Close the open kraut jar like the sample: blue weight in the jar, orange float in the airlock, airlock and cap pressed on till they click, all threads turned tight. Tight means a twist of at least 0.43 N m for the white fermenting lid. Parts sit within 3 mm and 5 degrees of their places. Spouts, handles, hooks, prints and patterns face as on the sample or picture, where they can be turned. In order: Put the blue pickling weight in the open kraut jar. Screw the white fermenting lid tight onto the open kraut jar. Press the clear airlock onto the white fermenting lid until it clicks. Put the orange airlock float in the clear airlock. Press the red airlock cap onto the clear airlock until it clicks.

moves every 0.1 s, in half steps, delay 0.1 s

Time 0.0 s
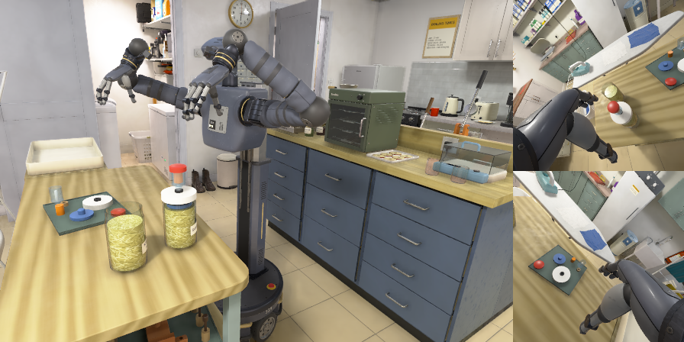C518 R374536560500600500430500428096t515488623i521606624m504606625r487607622l472604602e353520642 L466534478500600500569500572096t515512623i521394624m504394625r487393622l472396602e549532498

hold
B500500502
B500500508
B500500517
B500500525
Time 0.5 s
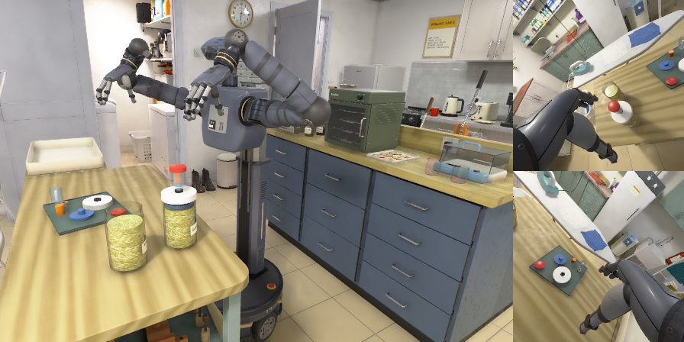C518 R374536559500600500431500427096t515488623i521606624m504606625r487607622l472604602e353520641 L468534478500600500569500573096t515512623i521394624m504394625r487393622l472396602e550532498

L504500498 B500500533
B500500541
R502500499 L503500501 B500500548
L503500501 B500500554
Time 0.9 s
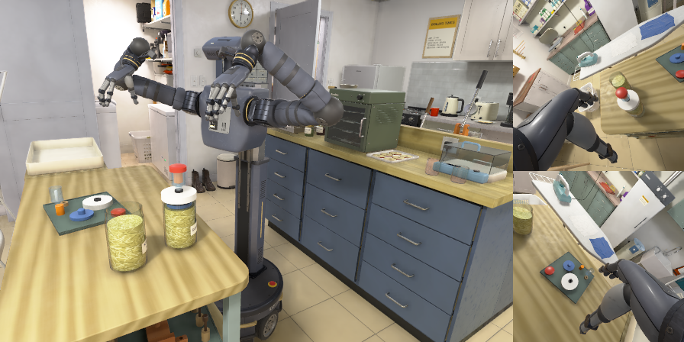C518 R383536546500600500441500419096t515488623i521606624m504606625r487607622l472604602e352520624 L486534477500600500559500581096t515512623i521394624m504394625r487393622l472396602e565532508

R502498499 B500500560
R502498499 B500500566
B500500571
R502500499 L503500501 B500500576
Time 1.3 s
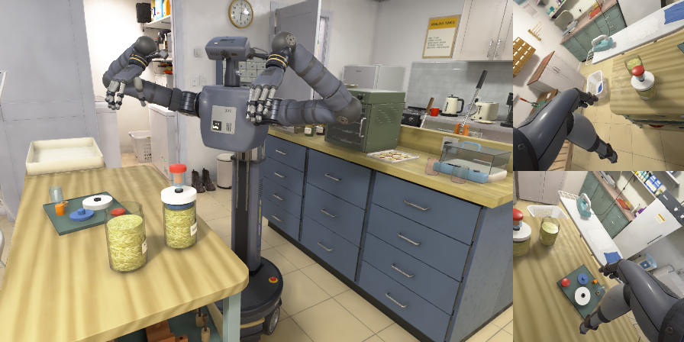C518 R397536530500600500455500411096t515488623i521606624m504606625r487607622l472604602e353520605 L510534479500600500545500589096t515512623i521394624m504394625r487393622l472396602e580532520

B500500579
B500500582
B500500584
R501500502 B500500585
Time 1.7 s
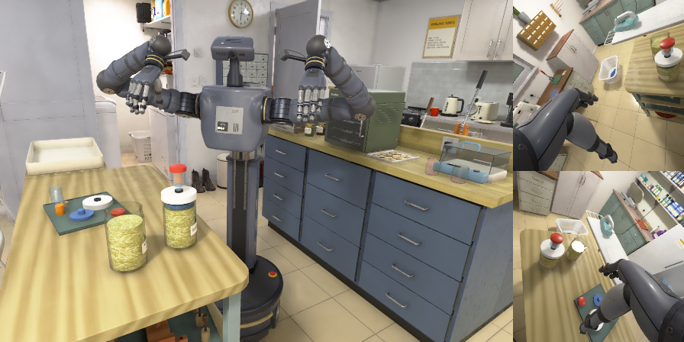C518 R422536512500600500477500403096t515488623i521606624m504606625r487607622l472604602e360520576 L544534490500600500523500597096t515512623i521394624m504394625r487393622l472396602e601533545

B500500585
B500500585
B500500584
B500500582
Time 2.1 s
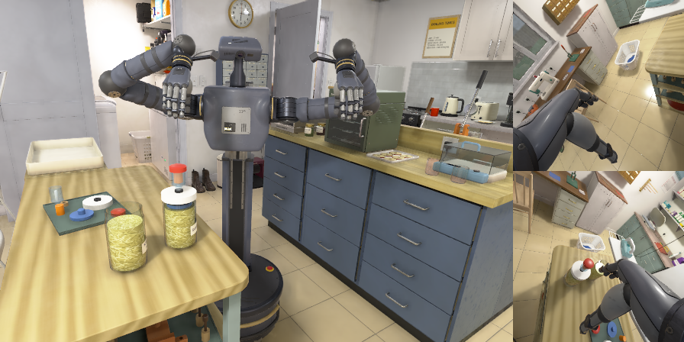C518 R455536499500600500505500400096t515488623i521606624m504606625r487607622l472604602e381520540 L578534512500600500495500600096t515512623i521394624m504394625r487393622l472396602e620533586

B500500579
B500500575
B500500570
B500500565
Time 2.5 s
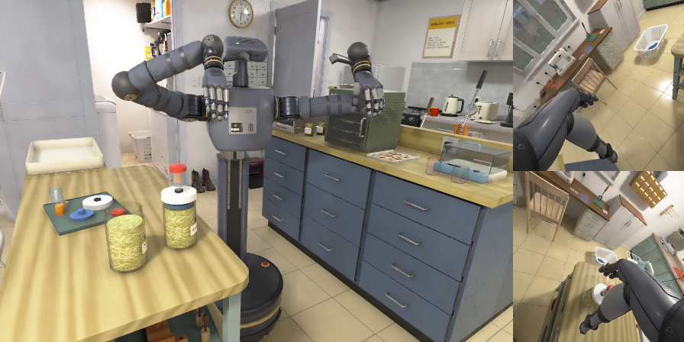C518 R480536496500600500525500403096t515488623i521606624m504606625r487607622l472604602e397520523 L599534533500600500475500597096t515512623i521394624m504394625r487393622l472396602e624533610

B500500559
B500500553
R497500499 B500500546
B500500539
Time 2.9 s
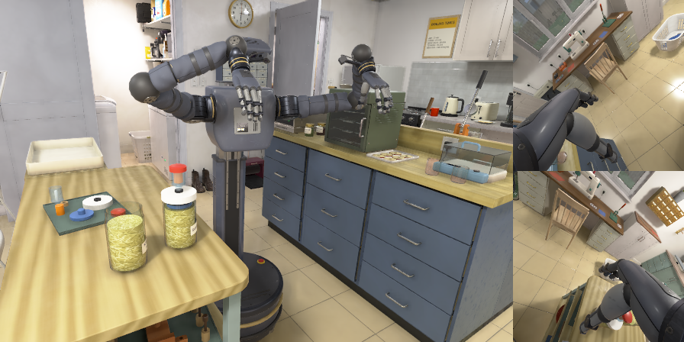C518 R504536498500600500542500409096t515488623i521606624m504606625r487607622l472604602e420520507 L613534555500600500458500591096t515512623i521394624m504394625r487393622l472396602e624533639

L498498496 B500500532
R497500499 B500500524
B500500515
R496500500 L497500499 B500500507
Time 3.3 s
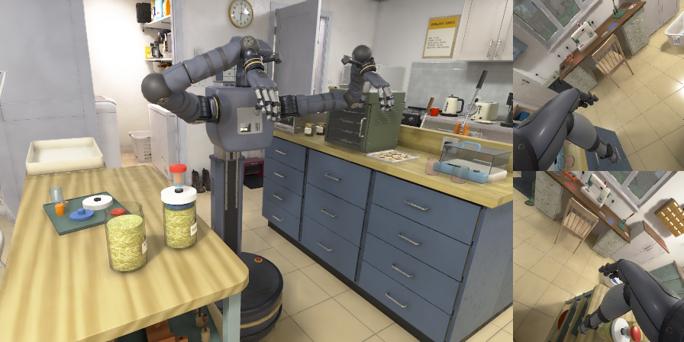C518 R513536499500600500549500413096t515488623i521606624m504606625r487607622l472604602e429520502 L618534565500600500451500587096t515512623i521394624m504394625r487393622l472396602e622532649

B504500501
B513500499
B524500499
L505504491 B535500500
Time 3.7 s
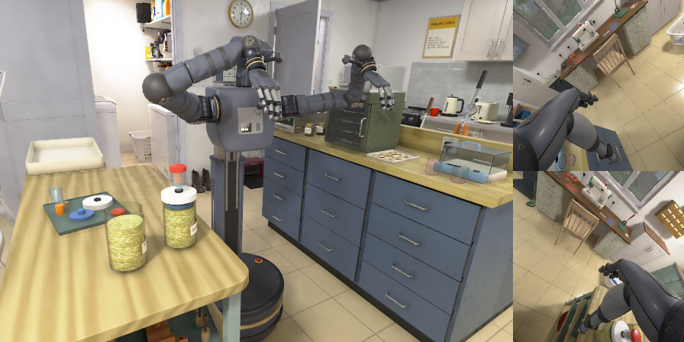C518 R515535496500600500549500413096t515488623i521606624m504606625r487607622l472604602e431520498 L619533562500600500451500587096t515512623i521394624m504394625r487393622l472396602e624532645

B544500500
B553500499
B559500499
B564500499
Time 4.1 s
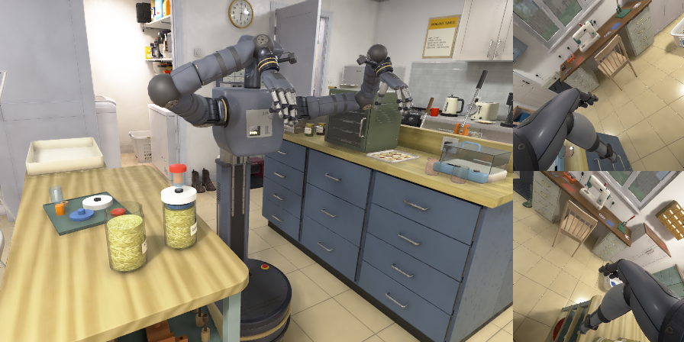C518 R526536477500600500549500413096t515488623i521606624m504606625r487607622l472604602e441520479 L631534542500600500451500587096t515512623i521394624m504394625r487393622l472396602e635532626

B567500500
B569500500
B568500500
B566500499
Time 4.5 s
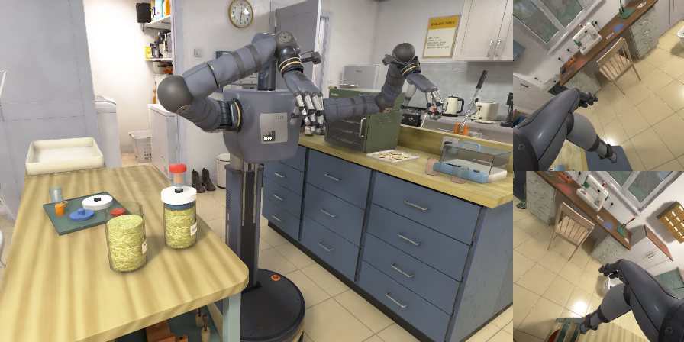C518 R540536451500600500549500413096t515488623i521606624m504606625r487607622l472604602e455520454 L645534516500600500451500587096t515512623i521394624m504394625r487393622l472396602e649532601

B562500499
B556500500
B548500500
B539500500
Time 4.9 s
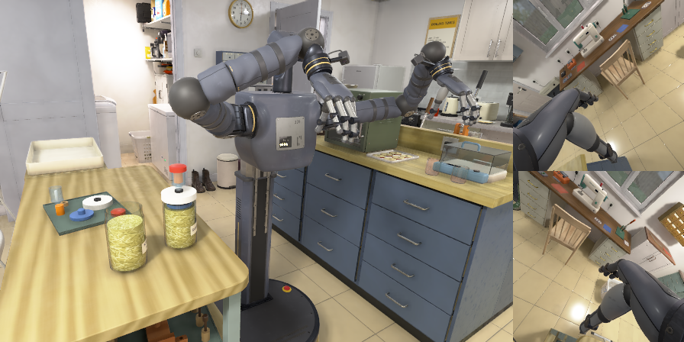C518 R552536429500600500549500413096t515488623i521606624m504606625r487607622l472604602e467520433 L657534495500600500451499587096t515512623i521394624m504394625r487393622l472396602e661532580

B529500500
B518500500
B507500499
R496496506 B501500494
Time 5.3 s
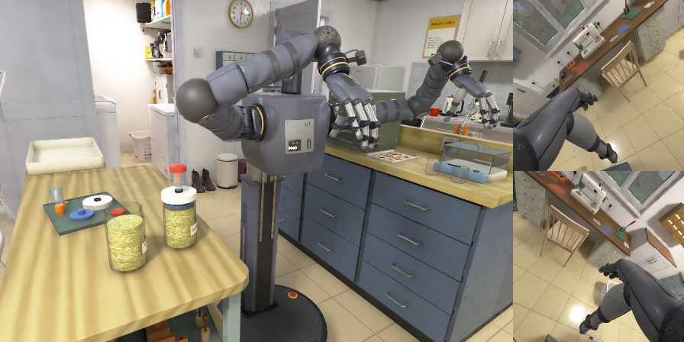C518 R556536422500600500549501413096t515488623i521606624m504606625r487607622l472604602e471520426 L661534487500600500451499587096t515512623i521394624m504394625r487393622l472396602e665532573

B499500485
B500500473
L499500494 B500500462
R497502495 B500500452
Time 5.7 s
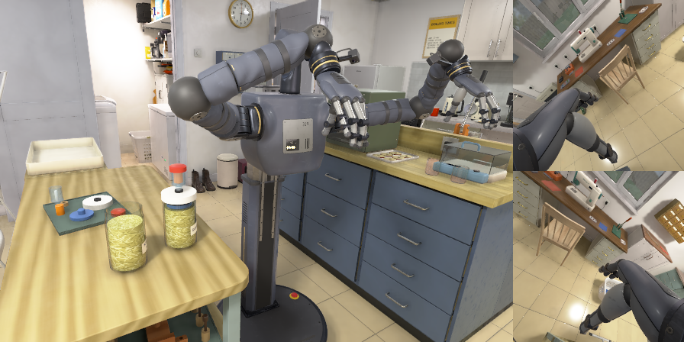C518 R549536422500600500544500410096t515488623i521606624m504606625r487607622l472604602e467520428 L658534481500600500456500590096t515512623i521394624m504394625r487393622l472396602e666532567

B500500443
L496498502 B500500436
R496498502 B500500429
R497500499 L497500499 B500500425
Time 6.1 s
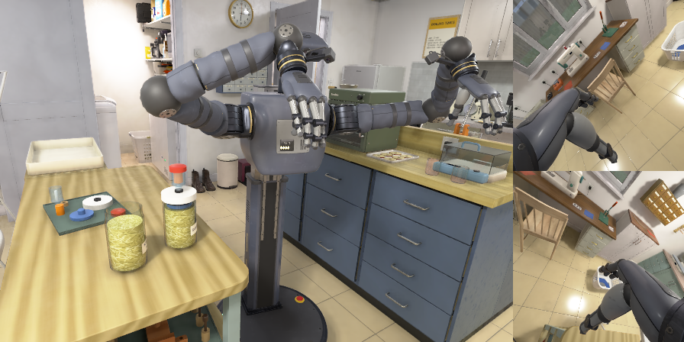C518 R523536420500600500525500403096t515488623i521606624m504606625r487607622l472604602e443520444 L642534456500600500475500597096t515512623i521394624m504394625r487393622l472396602e668532536

B500500421
B500500419
B500500419
B500500421
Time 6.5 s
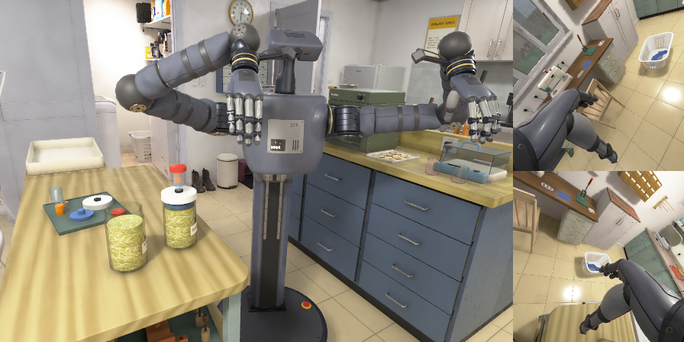C518 R497536423500600500505500400096t515488623i521606624m504606625r487607622l472604602e426520461 L620534434500600500495500600096t515512623i521394624m504394625r487393622l472396602e664532512

B500500424
B500500428
B500500434
B500500441
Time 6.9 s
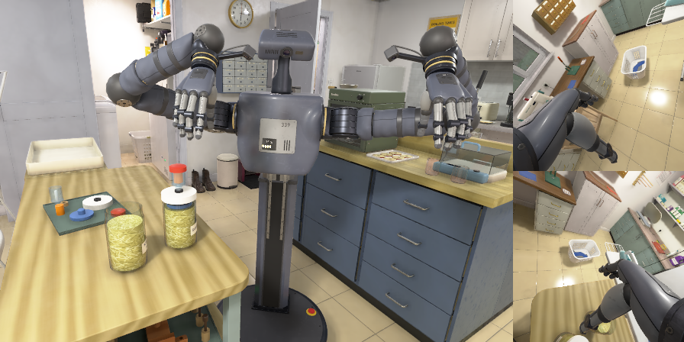C518 R468536434500600500480500402096t515488623i521606624m504606625r487607622l472604602e406520491 L590534415500600500519500598096t515512623i521394624m504394625r487393622l472396602e649532476

B500500450
R503500501 L503500501 B500500460
B500500471
L504500500 B500500482
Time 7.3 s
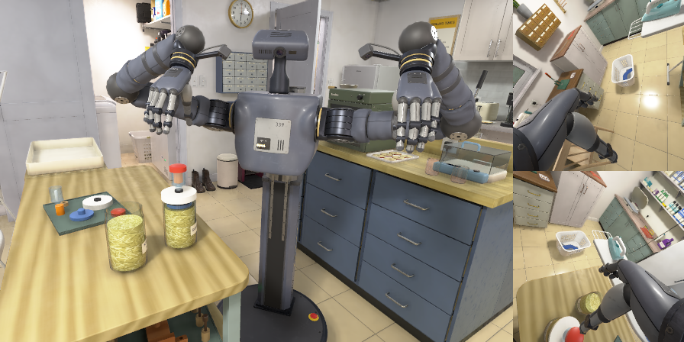C518 R455536442500600500469500405096t515488623i521606624m504606625r487607622l472604602e401520504 L575534409500600500531500595096t515512623i521394624m504394625r487393622l472396602e641532464

B500500492
R504498498 L505500502
L503500501
hold
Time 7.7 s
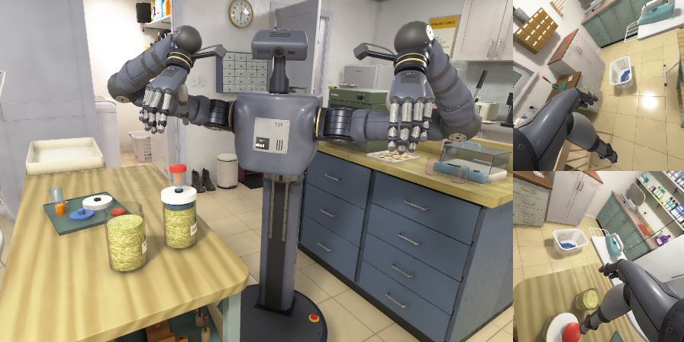C518 R454536443500600500467500406096t515488623i521606624m504606625r487607622l472604602e400520509 L572534408500600500533500594096t515512623i521394624m504394625r487393622l472396602e638532460

hold
hold
Rm500499500
Ri498500500m500485500r500492501l500499501
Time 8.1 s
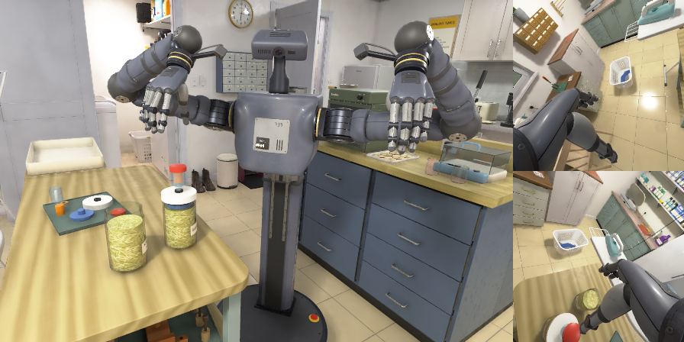C518 R454536443500600500467500406096t515488623i521606624m504606625r487607622l472604602e400520508 L572534408500600500533500594096t515512623i521394624m504394625r487393622l472396602e638532460

Ri496500500m500453485r500462496l502480507
Ri495500500m501445465r502437471l505448498
Rm502457453r502446450l507437471
Ri498500500m502481464r502472451l505458452
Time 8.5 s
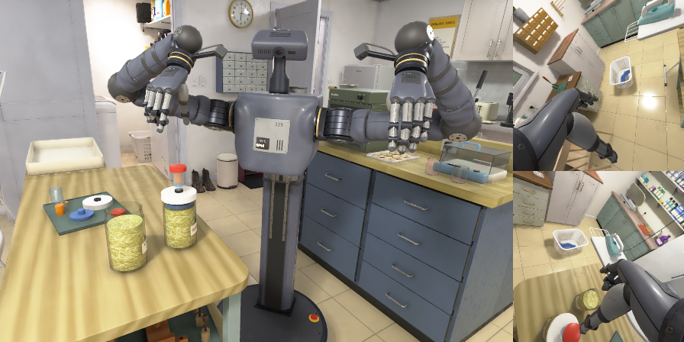C518 R454536443500600500467500406077t515488623i517605624m505554602r488554607l475567607e400520508 L572534408500600500533500594096t515512623i521394624m504394625r487393622l472396602e638532460

Rr501495472
Rm501499494l500500482
Rm500500498r500501497
Rr500500498l501500498 Lt500501500i500498500
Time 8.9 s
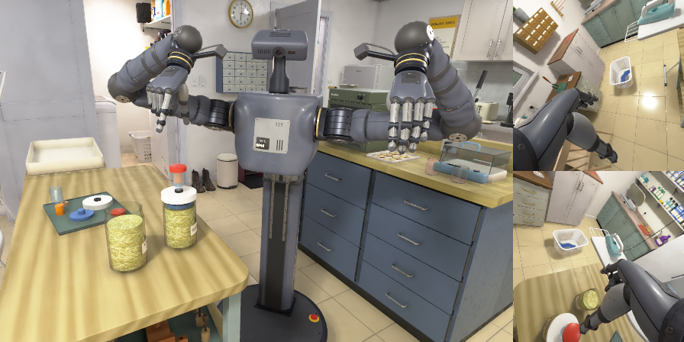C518 R454536443500600500467500406072t515488623i516605624m506544575r490540567l478539561e400520508 L572534408500600500533500594096t515512623i521394624m504394625r487393622l472396602e638532460

Lt500507497i500492496m500495498r500498499
Lt498514492i500486492m500487492r500491495l499495497
Lt500520488i500480487m500484489r500488492l499491494
Lt500518487i500481485m500485488r500480486l498484486
Lt500511490i500488489l498484485
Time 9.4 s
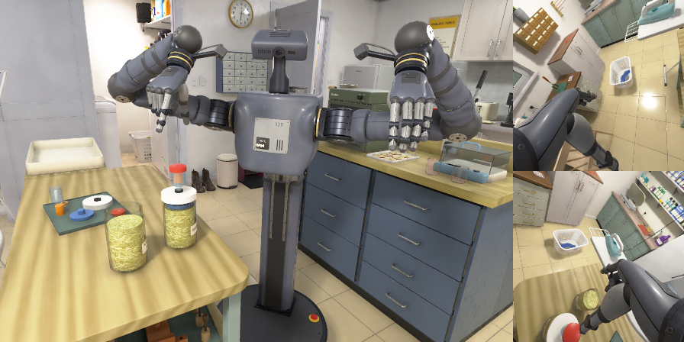C518 R454536443500600500467500406072t515488623i516605624m506544575r490540566l479539560e400520508 L572534408500600500533500594096t514525617i521383619m504383619r487386617l471392600e638532460

Lt500505494i500494493m500491493
Lr500496496
Ll500497496
R498500501
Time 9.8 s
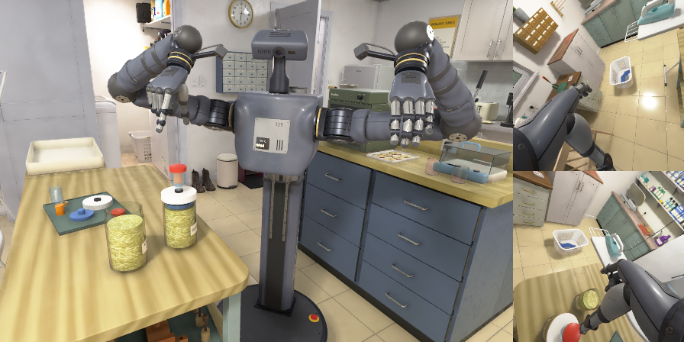C518 R454536443500600500467500406072t515488623i516605624m506544575r490540566l479539560e400520508 L572534408500600500533500594096t515536607i521371607m504371609r487371606l469377585e638532460

R491502500
R475508499500502500500
R456514497499504498500e481510529
R437520499499504498500e473516544
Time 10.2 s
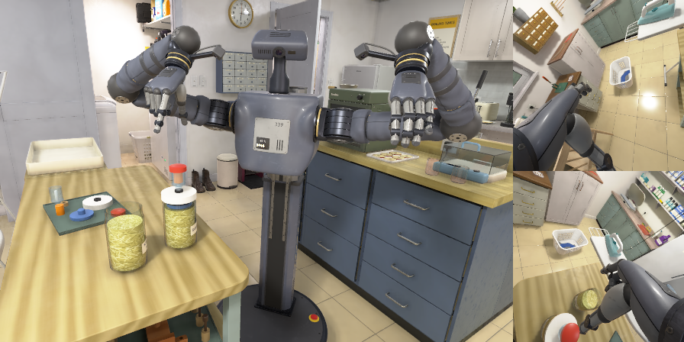C518 R450537443500600500466500406072t515488623i516605624m506544575r490540566l479539560e398521511 L572534407500600500533500594096t515536607i521370607m504369608r487370605l470376585e639532460

R419526504499504498500e469522555
R405534506501506497500e466526568
R393540512501508497500e467526578
R382546522499510498500e468534589
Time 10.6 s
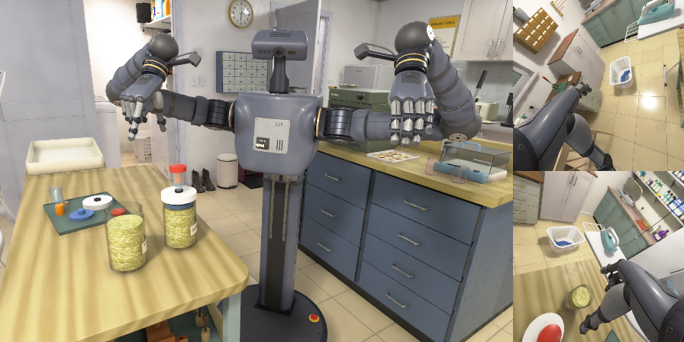C518 R433543443502600500463501407072t515488623i516605624m506544575r490540566l479539560e391526525 L572534408500600500533500594096t515536607i521370607m504369608r487370605l470376585e638532460

R372554533497510499500e472540598
R366562545498510501500e478542606
R368566558500510500500e487540611
R371572569500510500500e497538613
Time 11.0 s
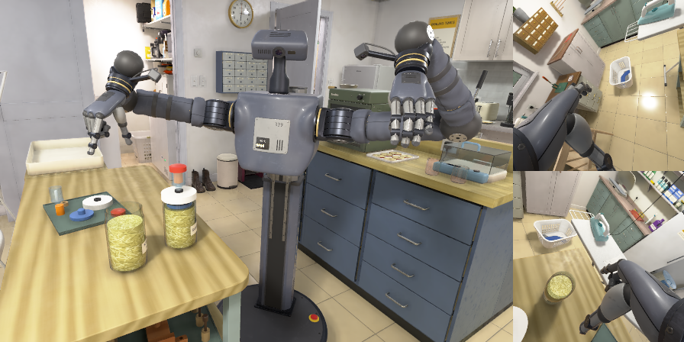C518 R405555451503600499456501410072t515488623i516605624m506544575r490540566l479539560e386535547 L572534408500600500533500594096t515536607i521370607m504369608r487370605l470376585e639532460

R377574577500510500500
R388576586499512503500
R402576592499512503500
R415572595501510502500
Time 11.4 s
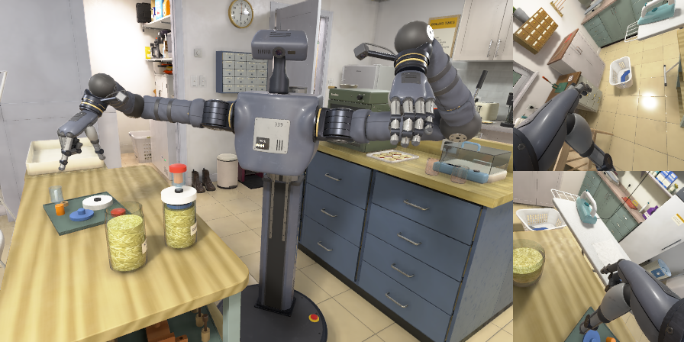C518 R380571467502600499449500414072t515488623i516605624m506544575r490540566l479539560e389543570 L572534408500600500533500594096t515536607i521370607m504369608r487370605l470376585e638532460

R428566590501508502500e532528584
R443560583502508504500e533526573
R456552575502506504500e531522563
R467542560501506502500e526516549
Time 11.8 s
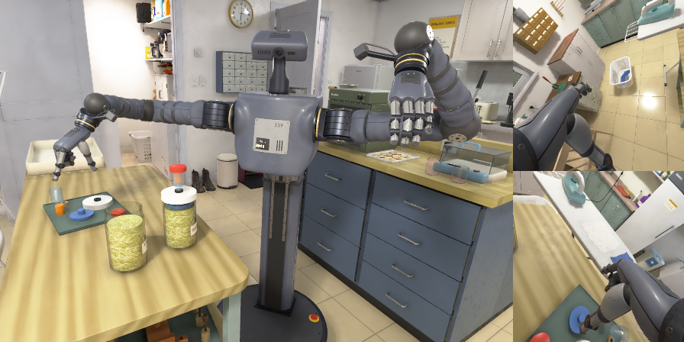C518 R365585486501600499444500417072t515488623i516605624m506544575r490540566l479539560e395548586 L572534408500600500533500594096t515536607i521370607m504369608r487370605l470376585e638532460

R478532546e520516532
R487518528
R495508513
hold
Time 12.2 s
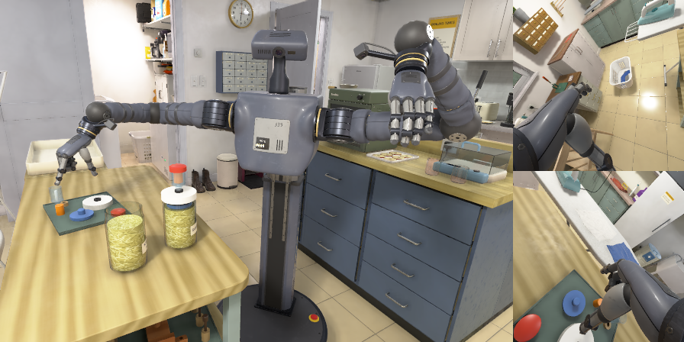C518 R361591495500600500442500418072t515488623i516605624m506544575r490540566l479539560e398551592 L572534408500600500533500594096t515536607i521370607m504369608r487370605l470376585e639532460

R500500500
hold
Rt500501500i500499500 Lt500499501i500501501m500501501r500501501l500500501
Rt500509501i500491501 L492504502501500502500t500493507i500509508m500509508r500509508l502509509
R500502500t500511501i500489501 L479510502503502507500t500488510i500512510m500512510r500512510l502510510
